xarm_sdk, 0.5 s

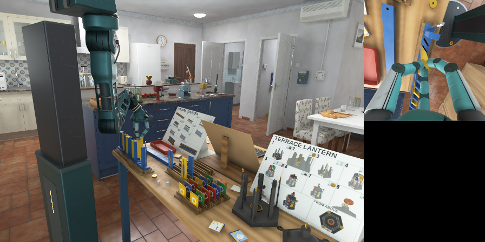R 344 114 184, -6 -7 -100, -87 50 2, 4, tips 0 -8 151, 13 7 153, -7 4 151. Base. Camera -419 -825 589, 75 62 -25, 64 -77 2
arm.set_servo_cartesian([343.6, 114.2, 183.6, 179.1, -5.3, -120.0])
arm.set_gripper_position(23)
arm.move_thumb(0.0, -8.4, 151.0)
arm.move_index(12.6, 7.3, 153.4)
arm.move_middle(-6.9, 4.0, 151.3)
base.move(0.0, 0.0, 0.0)

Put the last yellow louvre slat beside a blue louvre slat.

arm.set_servo_cartesian([338.8, 117.4, 172.1, 178.3, -5.1, -120.1])
arm.set_gripper_position(0)
arm.move_thumb(0.0, -2.6, 148.1)
arm.move_index(-2.1, -1.6, 145.2)
arm.move_middle(2.5, -1.1, 145.6)
base.move(0.1, 0.0, 0.0)
